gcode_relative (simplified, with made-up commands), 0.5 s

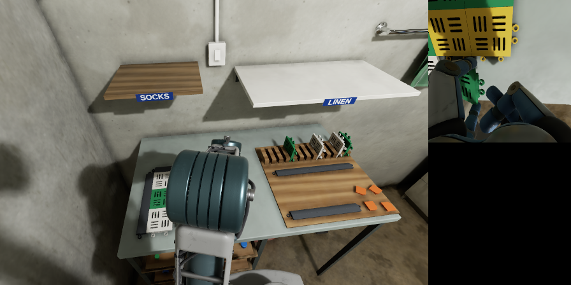R 389 90 883, -2 8 -100, -73 -68 -4, 35, tips 0 -71 158, -24 0 96, 0 -17 125, -75 0 160. Base. Camera 22 151 1541, 73 -11 -67, -15 -99 0

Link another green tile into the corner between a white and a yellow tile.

G91 G1 X7.6 Y15.2 Z-14.9 A1.1 B-0.3 C-0.1 S20.2
